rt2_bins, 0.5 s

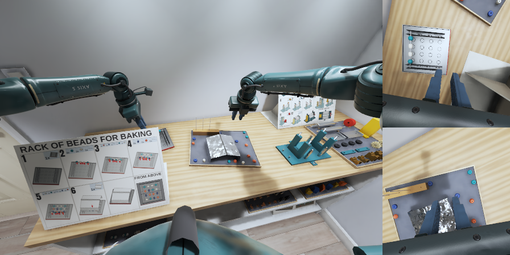R 641 -248 172, 29 -4 -96, -8 -100 2, 24. L 579 186 184, 5 -20 -98, -97 -24 -1, 18. Base. Camera 114 -3 571, 76 -3 -65, -4 -100 0

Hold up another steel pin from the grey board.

0 128 128 128 128 128 128 200 138 93 128 128 129 113 214 127 127 144
